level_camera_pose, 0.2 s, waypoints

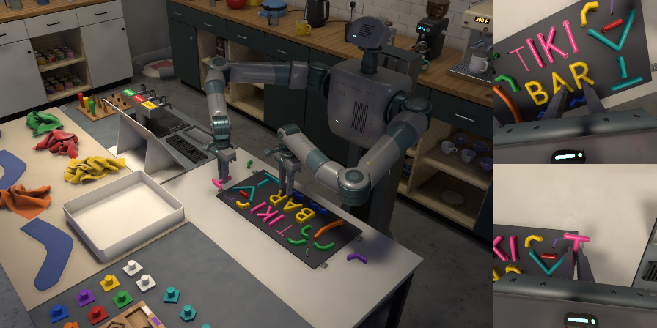R -110 1097 1468, 0 100 0, -62 0 79, 10. L 144 1096 1397, -1 100 0, -46 -1 89, 41. Base. Camera 1171, -1 57 82, 100 1 0
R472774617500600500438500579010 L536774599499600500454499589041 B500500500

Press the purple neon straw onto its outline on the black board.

R486774604500600501438500578000 L548774583500600500467500595041
